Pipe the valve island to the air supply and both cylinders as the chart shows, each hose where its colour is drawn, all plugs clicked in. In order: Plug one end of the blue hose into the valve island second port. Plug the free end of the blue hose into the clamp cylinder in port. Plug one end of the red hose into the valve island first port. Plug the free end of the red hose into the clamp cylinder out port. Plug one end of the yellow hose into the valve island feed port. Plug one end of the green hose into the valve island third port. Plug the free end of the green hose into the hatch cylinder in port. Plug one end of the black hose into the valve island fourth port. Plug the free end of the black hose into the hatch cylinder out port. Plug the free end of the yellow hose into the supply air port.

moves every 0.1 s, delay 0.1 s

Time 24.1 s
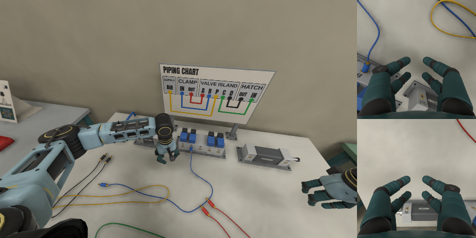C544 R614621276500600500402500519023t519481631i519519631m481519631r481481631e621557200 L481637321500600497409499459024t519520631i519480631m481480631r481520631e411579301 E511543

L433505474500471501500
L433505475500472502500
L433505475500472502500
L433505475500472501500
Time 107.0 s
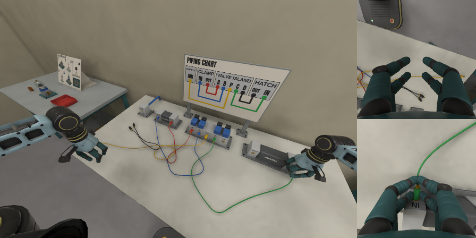C544 R635647308499600498406500533000t519497631i519507631m481511631r481488630e621569237 L408622316500600500402500519023t519520631i519480631m481480631r481519631e372553250 E511543

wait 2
R499499499t500522485i500466475m500466477r500534478
R500499499t500508494i500483489m500481490r500519490
Rt500490499i500504498m500500498r500500498
Rt500484500i500513500m500508500r500493500
Rt500483501i500515501m500508500r500492501
R500498499t500490501m500508500r500493501
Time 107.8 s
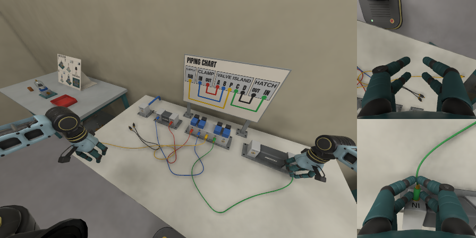C544 R635647308499600498406500533005t519489630i519510629m481514630r481485630e622569237 L408622316500600500402500519023t519520631i519480631m481480631r481519631e372553249 E511543

R499488498t500497501i500504501m500503501r500497501
R497476495
R489464483501498500500t500501500i500499500m500499500r500501500
R480458468501496500500
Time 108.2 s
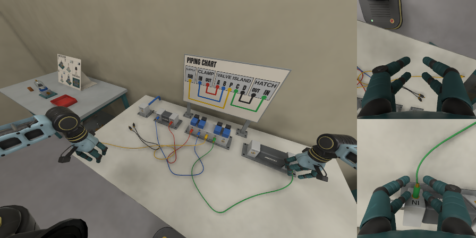C544 R635644308499600498406500533025t519480631i519520631m481521631r481480631e622568236 L408622316500600500402500519023t519520631i519480631m481480631r481519631e372553249 E511543

R470460453501494500500
R464464444500493500500
R462470442500493500500
R463475445500493501500e496483447
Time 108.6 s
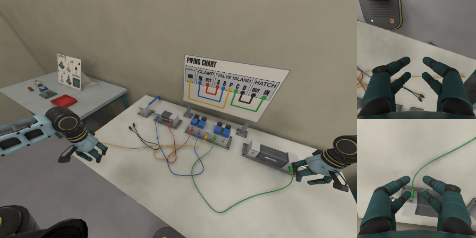C544 R626630295500600500404500527023t519480631i519520631m481520631r481480631e625561220 L408622316500600500402500519023t519520631i519480631m481480631r481519631e372553250 E511543

R469480453499494501500e494489456
R475485463499496501500
R484491476499497501500
R492496486
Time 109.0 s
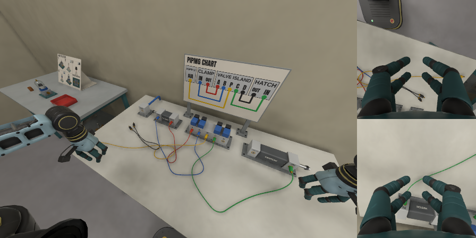C544 R616622279501600501402501520023t519480631i519520631m481520631r481480631e623555203 L408621316500600500402500519023t519520631i519480631m481480631r481519631e372553250 E511543

R497498494
hold
hold
B500500499
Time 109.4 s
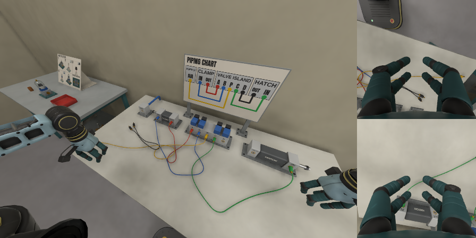C544 R613621275500600500402500519023t519480631i519520631m481520631r481480631e622554200 L408621316500600500402500519023t519520631i519480631m481480631r481519631e372553250 E511543

B502500493
B506500481
B510499467
B514499455
